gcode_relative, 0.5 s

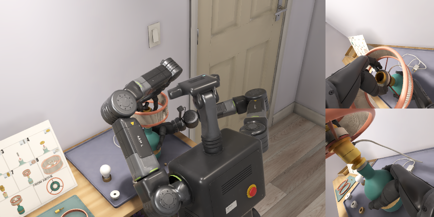R 485 -37 834, -24 91 -34, 97 26 1, 96, tips 15 -9 123, 21 105 124, 4 98 126, -13 100 122, -28 105 102. L 488 -41 1005, 1 0 -100, -60 -80 -1, 53, tips 14 -11 125, 23 -80 126, 6 -78 125, -10 -40 66, -21 -39 59. Base. Camera -534 694 1910, 63 -51 -58, -65 -76 -3

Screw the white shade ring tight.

T1 G91 G1 X0.1 Y0.4 Z-0.1 A0.0 B0.0 C0.0 S81.1
T2 G91 G1 X0.9 Y0.4 Z0.0 A0.0 B0.3 C-24.9 S46.9
T2 M100 (index) 0.0 6.4 0.1
T2 M100 (middle) 0.0 2.8 0.7
